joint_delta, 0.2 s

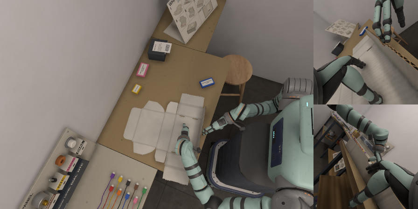R joints -7 13 -28 140 29 -71 16, 340 -61 851, 32 23 -92, 75 52 40, 81, tips 13 -10 103, 18 89 104, 4 86 106. L joints 49 23 -40 92 87 -84 -3, 471 -11 833, 1 -3 -100, -17 98 -3, 81, tips 12 10 102, 17 -88 105, 3 -90 105. Torso joints 231. Base. Camera 480 263 1977, 16 -34 -93, -97 -25 -8

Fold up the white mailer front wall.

R630489521480604273636500t500500500i500500500m499508497 L497494497485498504488491t500495501i500499499m501499501 B500500500
